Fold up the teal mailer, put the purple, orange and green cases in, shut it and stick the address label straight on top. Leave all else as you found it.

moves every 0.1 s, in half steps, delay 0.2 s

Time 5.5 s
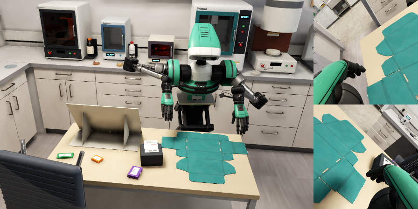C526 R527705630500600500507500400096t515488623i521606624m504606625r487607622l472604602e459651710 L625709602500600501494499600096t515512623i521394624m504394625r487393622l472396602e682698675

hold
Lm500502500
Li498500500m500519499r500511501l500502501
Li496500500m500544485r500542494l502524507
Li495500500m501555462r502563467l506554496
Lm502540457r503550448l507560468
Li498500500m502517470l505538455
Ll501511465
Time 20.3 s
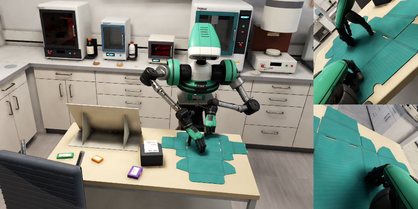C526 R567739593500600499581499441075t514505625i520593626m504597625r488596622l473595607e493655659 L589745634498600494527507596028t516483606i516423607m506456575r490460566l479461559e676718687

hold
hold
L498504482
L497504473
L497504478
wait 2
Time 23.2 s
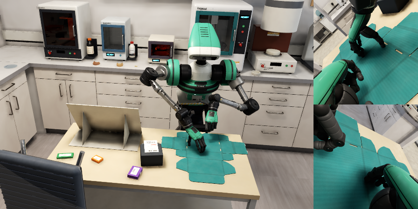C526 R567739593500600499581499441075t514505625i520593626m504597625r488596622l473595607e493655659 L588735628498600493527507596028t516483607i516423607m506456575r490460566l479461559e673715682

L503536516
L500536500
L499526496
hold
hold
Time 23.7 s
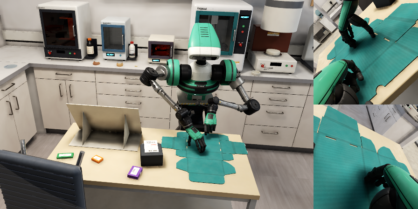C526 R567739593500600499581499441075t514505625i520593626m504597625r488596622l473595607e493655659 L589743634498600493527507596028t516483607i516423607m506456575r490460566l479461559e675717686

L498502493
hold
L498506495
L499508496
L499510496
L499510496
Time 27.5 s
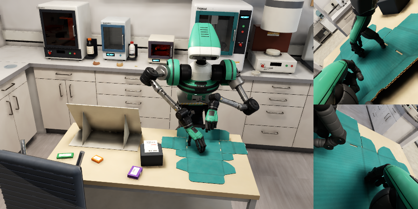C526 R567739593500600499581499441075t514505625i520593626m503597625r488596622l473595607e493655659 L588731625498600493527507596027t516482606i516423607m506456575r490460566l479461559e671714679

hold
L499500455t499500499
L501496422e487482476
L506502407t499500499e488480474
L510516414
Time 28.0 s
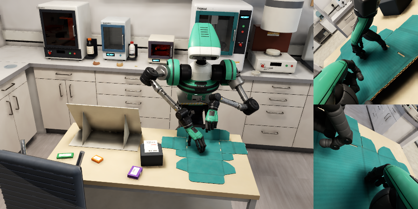C526 R567739593499600498581500441075t513506625i520594626m503598625r488596622l473595607e493655658 L588729620498600493527508596026t517481606i516423607m506456575r490460566l479461559e669712677

L510512429
L511516440t499501499
L509522450
L505524457
L502526465
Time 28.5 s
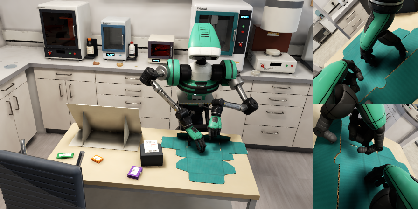C526 R567739593500600499581499441075t514505625i520593626m504597625r488596622l473595607e493655659 L590733604498600493527507596027t516482606i516423607m506456575r490460566l479461559e667710673

L500526470t498501499
L502524477t498500499
L502520482
L501508490
L503492497t497498498
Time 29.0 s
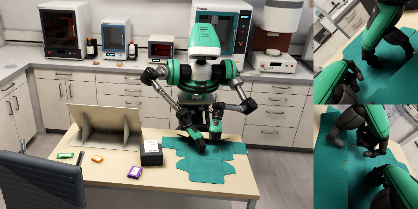C526 R567739593499600499581500441075t513506625i520594626m503598625r488596622l473595607e493655658 L590735600498600493527507596030t517485607i516423607m506456575r490460566l479461559e665710673

L504480501t497497498
L505468504
L506462513
R491544507 L509456522
R491532507 L512456526t501501500e522484499
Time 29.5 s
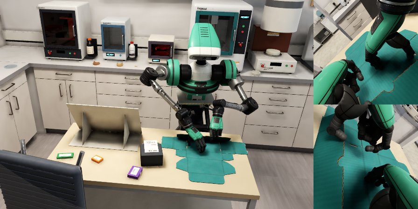C526 R567739593500600499581499441075t514505625i520593626m504597625r488596622l473595607e493655659 L591728602498600493527507596026t514481606i516423607m506456575r490460566l479461559e667708672

R491514507 L513458524
R490482503 L510474514t502502501
R494444498t500497500i501500500 L502490505
R499412491
R500412494
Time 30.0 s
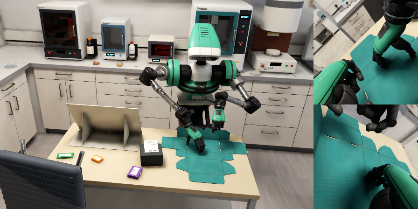C526 R566735593498600501581502442080t515500625i521594626m504596625r488596622l473595607e491652660 L594720607498600493527507596028t516483607i516423607m506456575r490460566l479461559e670706672

R499446496
R501480498
hold
hold
R500502500
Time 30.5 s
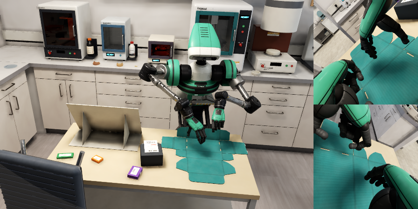C526 R566722592498600501581503442082t515498625i521595626m504595625r488596622l473595607e491648662 L594720607498600493527507596028t516483607i516423607m506456575r490460566l479461559e670706672

hold
L501500503
L501500504
L501500504
R500502500
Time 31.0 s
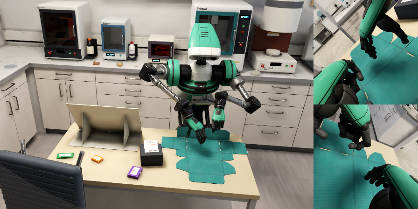C526 R566722592498600501581503442082t515498625i521595626m504595625r488596622l473595607e491648662 L594720607498600493527507596028t516483607i516423607m506456575r490460566l479461559e670706672

hold
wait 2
R499492502e499494502 L499490502e496498505
R499476502e501480504 L501476503498500499500e490492511
R501458503498500499500e504464508 L499460502e486478516
R501448503e506456508 L499450502e481468517
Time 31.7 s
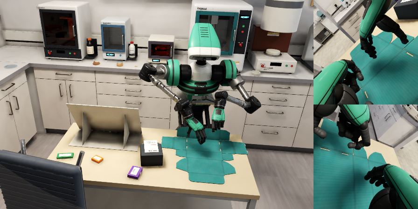C526 R566722592498600501581503442082t515498625i521595626m504595625r488596622l473595607e491646662 L594718608498600493527507596028t516483607i516423607m506456575r490460566l479461559e669705673

R499440502e507450509 L499440502e482460515
R500446500e507452509 L499446502e485460514
R500456500e506458506 L500454500e489460513
R500460500e506460506 L501458498500500500500e491462514
R500458500e506460506 L501458498e491462514
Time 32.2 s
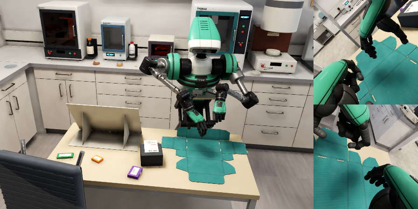C526 R566707592498600501581502442082t515498625i521595626m504595625r488596622l473595607e492635664 L594704608498600492527508596028t516483607i516423607m506456575r490460566l479461559e665695677

R500456500e507458505 L500458500e489462513
R500460500e509456505 L499460502e489462513
R500460500e511452504 L500460500e490462511
R500462500e511450504 L500460500e488464510
R500468500e512452502 L500466500e487468512
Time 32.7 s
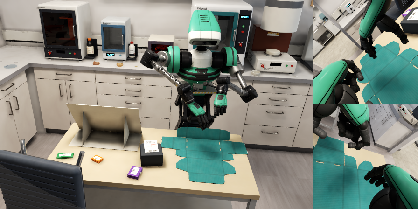C526 R566697592498600501581502442082t515498625i521595626m504595625r488596622l473595607e494623666 L594694608498600492527508596028t516483607i516423607m506456575r490460566l479461559e662685680

R500480500502500501500e511464500 L500480500502500501500e488476515
Re507482498 Le490492511
hold
hold
hold
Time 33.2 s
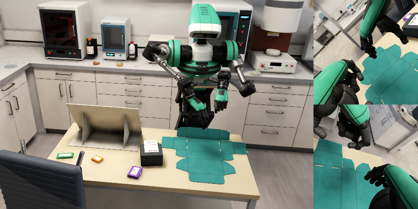C526 R566691592497600502581503442082t515498625i521595626m504595625r488596622l473595607e497616666 L594688608498600493527507596028t516483607i516423607m506456575r490460566l479461559e660681682

hold
hold
R494496500497502501500
R481492500497504503500
R464488500495508509500
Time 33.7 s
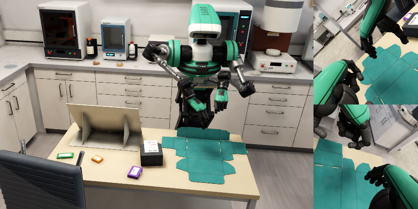C526 R566691592497600502581503442082t515498625i521595626m504595625r488596622l473595607e496616666 L594688608498600493527507596028t516483607i516423607m506456575r490460566l479461559e660681682

R449482501492514512500
R434476502488520515500e477460530
R422470504485524514500e466458541
R416466510483526513500e463456549
R414462516480526508500e460452558
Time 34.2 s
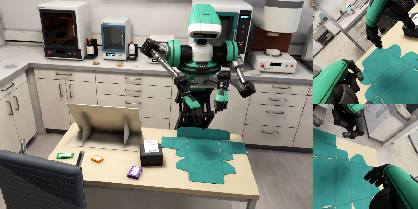C526 R553688592488599495573505432082t515498625i521595626m504595625r488596622l473595607e491607673 L594688608498600493527507596028t516483607i516423607m506456575r490460566l479461559e660681682

R417462525480526503500
R426462535479524499500
R440466544481522493500e458470576
R456470552484518486500e462476578
R476476560486514480500e462484576
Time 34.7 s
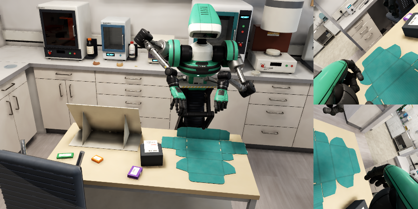C526 R532678597483597481556493418082t515498625i521595626m504595625r488596622l473595607e479597690 L594688608498600493527507596028t516483607i516423607m506456575r490460566l479461559e660681682

R496480564488510474500e464494572
R514484567491506471500e467500567
R527488567496502471500e473506558
R535490563497498473500e478508549
R537490556498496476500e483508541
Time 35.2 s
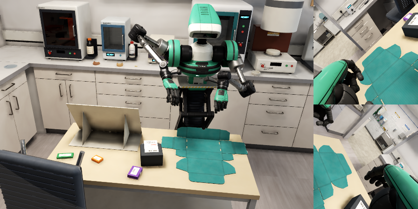C526 R531673613501596470544473415082t515498625i521595626m504595625r488596622l473595607e469597709 L594688608498600493527507596028t516483607i516423607m506456575r490460566l479461559e660681682

R536492547499496478500e487508531
R529494538500496483500e492506523
R521496525500496489500e493504514
R510498512502498494500e498502506
Re500498500
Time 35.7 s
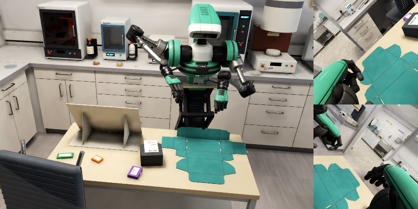C526 R540670625520593469541463416082t515498625i521595626m504595625r488596622l473595607e466600716 L594688608498600493527507596028t516483607i516423607m506456575r490460566l479461559e660681682

hold
hold
hold
hold
R500498500
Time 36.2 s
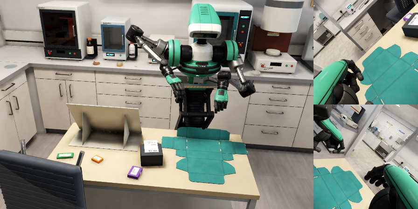C526 R541670626522593470541463416082t515498625i521595626m504595625r488596622l473595607e466600716 L594688608498600493527507596028t516483607i516423607m506456575r490460566l479461559e660681682

R500496500
hold
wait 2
R498500499
R494502498498502499500
R491506495497504501500
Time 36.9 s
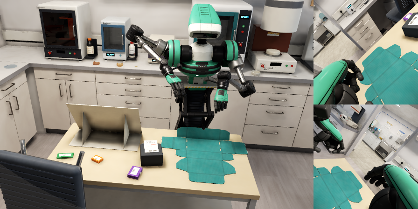C526 R540670626522593470541463416082t515498625i521595626m504595625r488596622l473595607e466600716 L594688608498600493527507596028t516483607i516423607m506456575r490460566l479461559e660681682

R484510492496506501500
R478516490496508501500
R475522487496510501500
R473530486495512502500e474570501
R473538486493516502500e471588503
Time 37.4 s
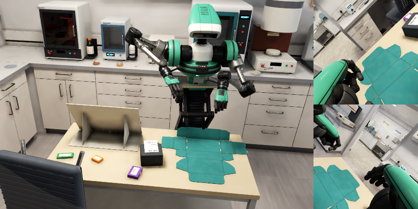C526 R537673624520592466537461416082t515498625i521595626m504595625r488596622l473595607e462607717 L594688608498600493527507596028t516483607i516423607m506456575r490460566l479461559e660681682

R477544487494516500500e476598502
R483550489496516501500e484602498
R491556490497516503500e488614498
R502560494497516503500
R517562500499516502500
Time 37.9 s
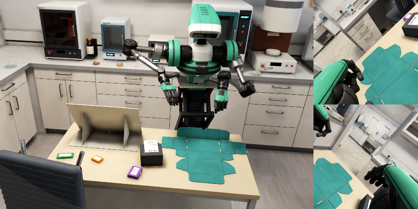C526 R531684620514590460525458413082t515498625i521595626m504595625r488596622l473595607e457632717 L594688608498600493527507596028t516483607i516423607m506456575r490460566l479461559e660681682

R530562504499514502500e520622490
R543556505499512502500e533620486
R556550510501512503500
R567544514501510503500
R575534516501508503500
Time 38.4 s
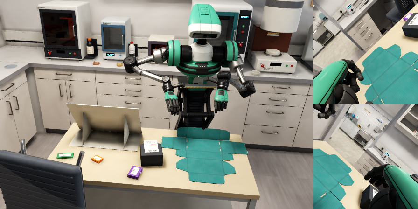C526 R537699620508590458515457411082t515498625i521595626m504595625r488596622l473595607e463663714 L594688608498600493527507596028t516483607i516423607m506456575r490460566l479461559e660681682

R579524518
R582514521502504501500
R579506522
R575500523500502500500
R568494522500502500500e565550489
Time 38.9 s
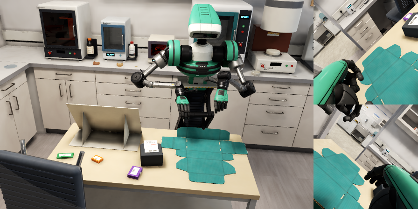C526 R556706625504591459510459410082t515498625i521595626m504595625r488596622l473595607e479686709 L594688608498600493527507596028t516483607i516423607m506456575r490460566l479461559e660681682

R560490522e560542492
R549490518e550532492
R538490514
R526492509
R513494505
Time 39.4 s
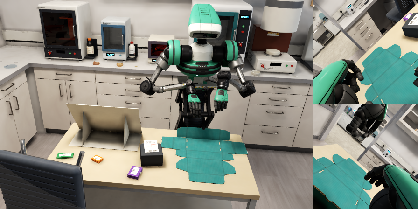C526 R572704630503591459509459409082t515498625i521595626m504595625r488596622l473595607e494696706 L594688608498600493527507596028t516483607i516423607m506456575r490460566l479461559e660681682

hold
hold
R499530502501500498500m500499500r500499500l500499501 L535520527508508496500
R499558502t500505500i500494500m500493500r500493500l500494502 L570540555515518493500
R501574503t500510500i500489500m500488500r500488500l500489502 L589552570520522490500
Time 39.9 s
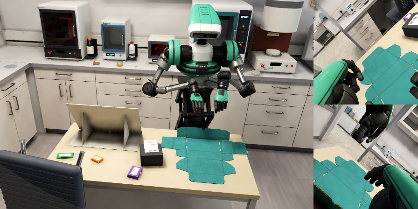C526 R574703631504591459509458409082t515498625i521595626m504595625r488595622l473595607e495696707 L594688608498600493527507596028t516483607i516423607m506456575r490460566l479461559e662681683

R504568501498500499500t500510500i500489500m500488500r500488500l500489501 L591550573520522490500
R502544501t500510500i500490500m500488500r500488500l500488500 L589550572520522490500
Rt500509500i500489500m500488500r500488500l500495500 L587550572523522489500
Rt500509500i500489500m500495500r500495500l500494500 L587552572523522489500
Rt500509500i500495500m500495500r500495500 L583548566520520490500
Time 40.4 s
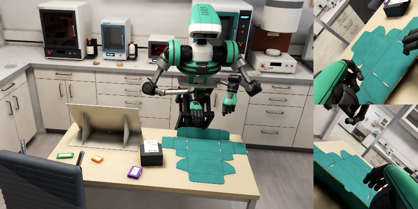C526 R574718631504591458509458410054t515511625i521581626m504579625r488579622l473579609e494697712 L616701626506599509545489589028t516483607i516423607m506456575r490460566l479461559e681683699

R500500500t500502499i500497499 L555530543513514494500
Rt501513497i499491498m500493499 L523512519
Rt500503500i500498500m500499500l500499500
Rt500509499i500496500m500498500 L498500499503500499500
Rt499497501i500504501m500502500
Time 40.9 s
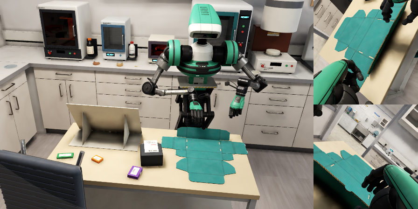C526 R574718631504591458509458410030t515524623i521568624m504570625r488572622l473575609e494697712 L630709638513597519554477581028t516483607i516423607m506456575r490460566l479461559e689681708

hold
R500502500t500499501i500498500m500497500r500497500l500497500
R503516492t500504500i500495500r500495500l500495500
R504532482m500495500r500495500l500495500
R506538479t500505499m500499500e511502493
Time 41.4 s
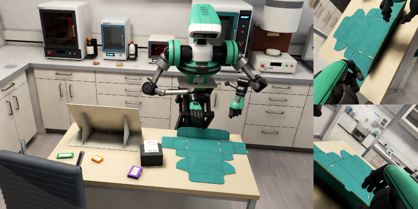C526 R574719631504591458509458410030t515524624i521569625m504569625r488570622l473573609e494698712 L630709638514597520554476581028t516483607i516423607m506456575r490460566l479461559e689681708

R506540479t501512497i500494498m500497499e510502491
R508540477t500501500i500498500m500499500l500499500
R507538479t501505499i500496499m500498499
R504524489t500494502i500503501m500500501
R499510496
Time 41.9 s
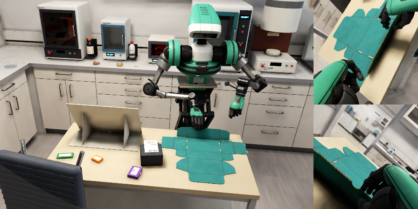C526 R576729625504591459509458409016t515533623i521563625m504565625r488566622l473568609e497699710 L630709638514597520554476581028t516483607i516423607m506456575r490460566l479461559e689681708

R500500500m500501501
hold
Rt500503500i500497500m500497500r500497500l500498500
Rt500506500i500495500m500494500r500495500l500495500
Ri500495500r500495500
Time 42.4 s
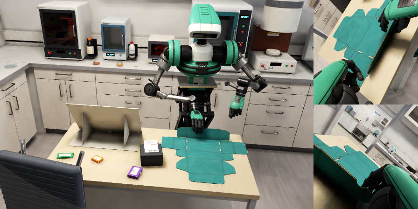C526 R576731624504591459509458410021t515529625i521565625m504565626r488566622l473568609e498699710 L630709638514597520554476581028t516483607i516423607m506456575r490460566l479461559e689681708

Rt500505500i500495500m500494500r500495500l500495500
Rt500505500i500495500m500494500r500495500l500495500
Rt499505500i500495500m500494500r500495500l500495500
Rt499505500i500494500m500494500r500495500l500495500
Rt500505500i500494500m500495500r500495500l500495500
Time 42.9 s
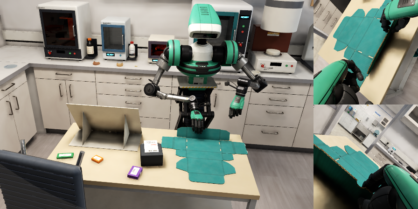C526 R576731624504591459509458410003t515537625i521556626m504555626r488557622l472559609e498699710 L630709638514597520554476581028t516483607i516423607m506456575r490460566l479461559e689681708

Rt501506498i500497499m500498499r500493500l500493500
Rt502518493i499491496m501497497
Rt503528486i499486493m501494496
Rt503529485i499484492m501492496
Rt503529486i499482492m500491496r501495497l500498500
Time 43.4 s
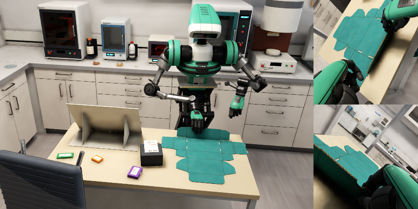C526 R576731624504591459509458410000t516541624i521555626m504552625r487550622l472551609e498699710 L630709638514597520554476581028t516483607i516423607m506456575r490460566l479461559e689681708

Rt503528486r501494497
Rt501528486i495482492
Rr501497499
hold
hold
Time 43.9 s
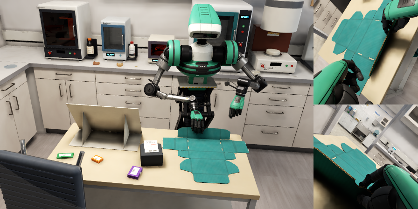C526 R576731624504591459508458410000t519540624i528553625m503551625r488549622l472549609e498699710 L630709638514597520554476581028t516483607i516423607m506456575r490460566l479461559e689681708

R497500501t498530485i491482491r500496498
R487500500
R477498500
R467498499r501494497
R462500499
R462500499
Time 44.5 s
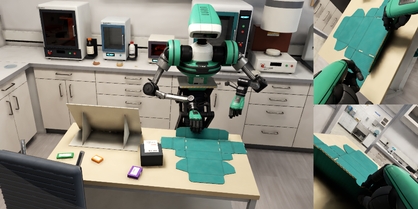C526 R572731624504591459509458410000t517541624i523554626m503551625r487549622l472549609e494698711 L630709638514597520554476581028t516483607i516423607m506456575r490460566l479461559e689681708

R470500500
R483500500
hold
Rt499529486
hold
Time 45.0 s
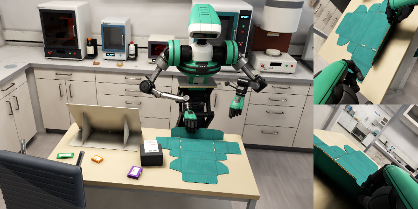C526 R566731624504591459509458410000t517541624i523554626m503551625r487549621l472549609e489695713 L630709638514597520554476581028t516483607i516423607m506456575r490460566l479461559e689681708

Rt499522490i497486494m501494497r501496498
Rt499508497i499495498m500498499r501499499
Rt500499500i501500500m500501500r500501500l500501500
Rt500499500i501501500m500501500r500501500l500502500
Rt500499500i500502500m500502500r500502500l500503500
Rt500498500i500502500m500503500r500503500l500503500
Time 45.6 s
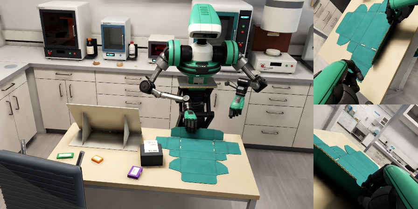C526 R566731624504591458509458410000t517538625i523555626m503552625r487550621l472550609e489695713 L630709638514597520554476581028t516483607i516423607m506456575r490460566l479461559e689681708

Rt500495500i500506500m500507500r500507500l500507500
Rt499489500i499510500m500512500r500512500l500515500
Rt499485500i499514500m501512500r500516500l499518500
Rt499484500i499514500m501513500r500517500l500518500
Rt499490500i499509500m501511500r500513500l500512500
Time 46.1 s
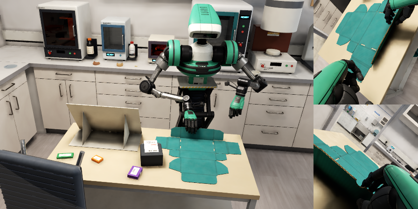C526 R566731624504591458509458410022t516528625i522566626m503564625r487563621l472566609e490695713 L630709638514597520554476581028t516483607i516423607m506456575r490460566l479461559e689681708

Rm500508500r500508500l501507500
hold
hold
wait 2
R499494502
R501476509e491492497
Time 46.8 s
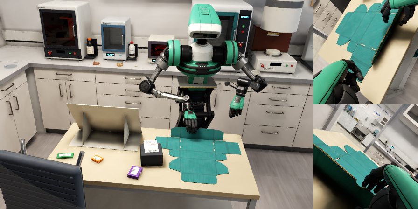C526 R566731624504591458509458410043t515518625i521575626m504576625r487576621l472578609e490695713 L630709638514597520554476581028t516483607i516423607m506456575r490460566l479461559e689681708

R502454518498500499500e486490497
R505442523
R504442525498500499500
R501450515
R501458504
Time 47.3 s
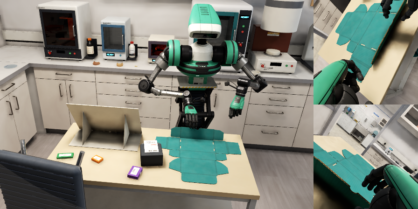C526 R567721628505590457508457410043t515518625i521575626m504576625r487576621l472578609e487693713 L630709638514597520554476581028t516483607i516423607m506456575r490460566l479461559e689681708

R500454500
R500448500
R500462500
hold
hold
